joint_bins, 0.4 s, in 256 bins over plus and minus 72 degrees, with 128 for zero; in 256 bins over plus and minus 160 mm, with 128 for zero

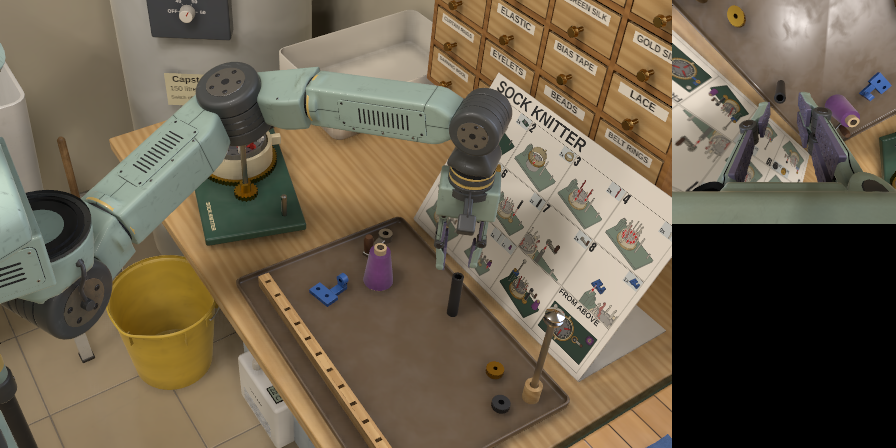R joints -30 105 84 81 77 99 75, 786 -120 135, 0 1 -100, -79 61 1, 35. Torso joints 607. Base. Camera 195 -811 1016, 35 64 -68, 88 -47 2

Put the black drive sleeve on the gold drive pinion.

130 126 130 127 129 127 128 75 128 128 128 128
